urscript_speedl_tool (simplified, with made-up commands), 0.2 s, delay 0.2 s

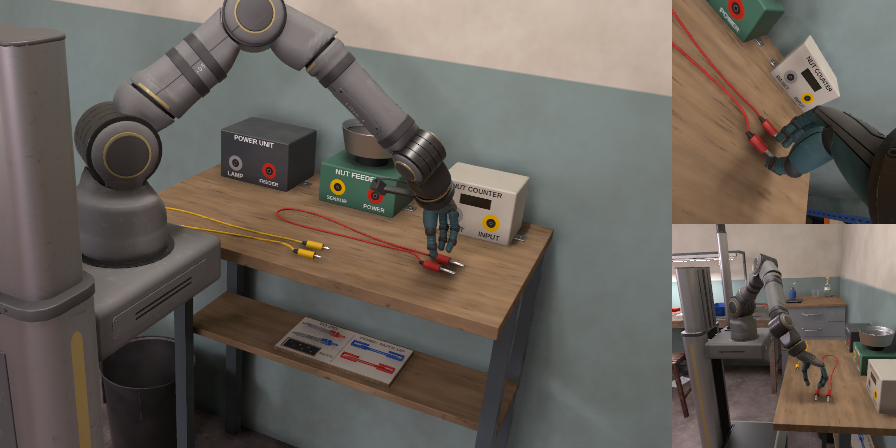R 212 531 1141, 8 99 -6, 56 1 83, 24, tips 13 21 104, 18 57 106, 3 58 105. Base. Camera 1381, 3 40 92, 100 -7 0

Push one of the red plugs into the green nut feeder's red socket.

speedl(in_tool([0.048, 0.021, 0.050, -0.01, -0.02, -0.02]), a=5)
rq_move(177)
set_thumb([0.000, 0.000, 0.000])
set_index([0.000, 0.000, 0.000])
set_middle([0.000, 0.000, 0.000])
set_base([0.000, 0.000, 0.00])
